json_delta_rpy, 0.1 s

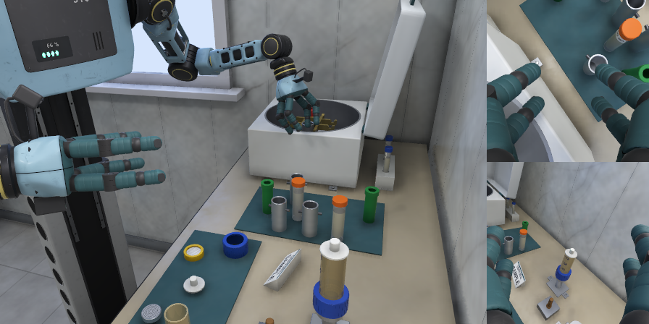R 518 -131 401, 40 91 -10, 89 -36 29, 112, tips 19 -66 131, 19 66 131, -19 66 131, -19 -66 131. L 363 464 212, 47 -10 -88, -22 -98 0, 48, tips 19 32 131, 19 -32 131, -19 -32 131, -19 32 131. Base. Camera 903 -361 602, -61 65 -45, 75 66 -5

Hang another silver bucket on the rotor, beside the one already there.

{"left": {"position": {"x": 2.5, "y": -12.2, "z": -12.1}, "rotation": {"roll": 0.2, "pitch": 0.1, "yaw": -3.0}}}
